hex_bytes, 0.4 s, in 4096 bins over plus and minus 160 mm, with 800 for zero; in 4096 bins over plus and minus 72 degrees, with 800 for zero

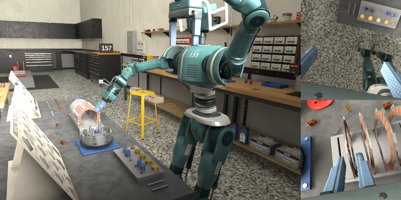R -293 361 1263, -62 71 -33, -47 0 88, 19. L 103 -6 768, 0 100 0, -46 0 89, 110. Base. Camera 1355, 0 23 97, 100 -1 0

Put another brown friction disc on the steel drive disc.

800800800800800800FFC800800800800800800000800800800
